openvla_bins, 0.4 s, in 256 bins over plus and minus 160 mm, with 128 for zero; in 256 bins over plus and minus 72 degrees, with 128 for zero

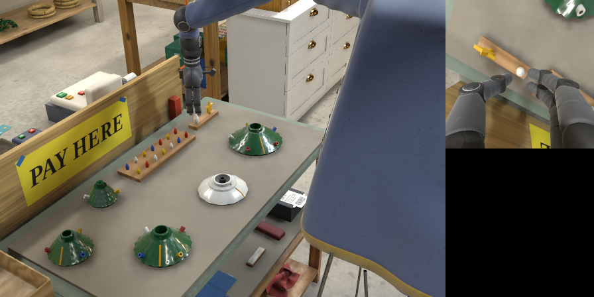R -104 -157 2046, 4 84 54, -5 54 -84, 27, tips 0 -26 176, 15 24 178, -15 24 178. Base. Camera 1070, -3 -84 -54

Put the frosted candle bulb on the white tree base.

128 151 142 128 128 128 47 128 128 128 128 128 128 128 128 128 128 128 128
